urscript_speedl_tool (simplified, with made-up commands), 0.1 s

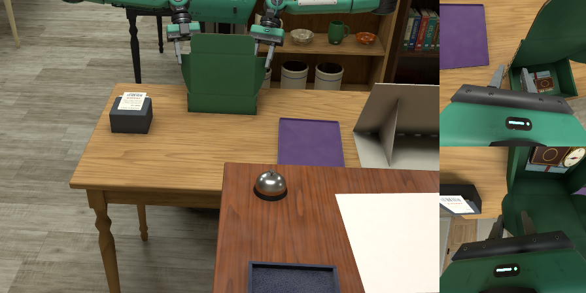R -107 779 1582, 13 76 -63, 98 1 21, 38. L 138 779 1560, -24 76 -60, -93 0 37, 38. Base. Camera 954, 0 58 81, 100 0 0

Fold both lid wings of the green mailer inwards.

right: speedl(in_tool([0.045, -0.046, -0.038, -0.42, 0.00, -0.55]), a=5)
right: rq_move(166)
left: speedl(in_tool([-0.045, -0.045, -0.038, -0.45, -0.01, 0.54]), a=5)
left: rq_move(166)
set_base([0.000, 0.000, 0.00])
